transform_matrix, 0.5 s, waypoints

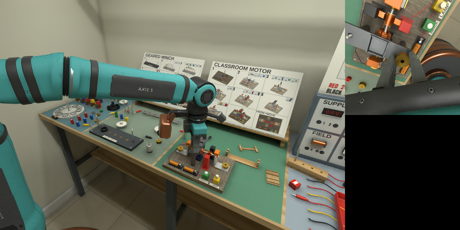R 437 -441 110, 0 0 -100, -93 -36 0, 25. Camera -124 -495 558, 85 21 -49, 25 -97 1
matrix: 0.355 -0.935 -0.003 0.437 -0.935 -0.355 0.005 -0.441 -0.006 0.001 -1.000 0.110; gripper: 0.025

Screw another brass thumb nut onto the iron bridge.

matrix: -0.622 -0.783 -0.002 0.437 -0.783 0.622 0.004 -0.441 -0.002 0.004 -1.000 0.110; gripper: 0.000
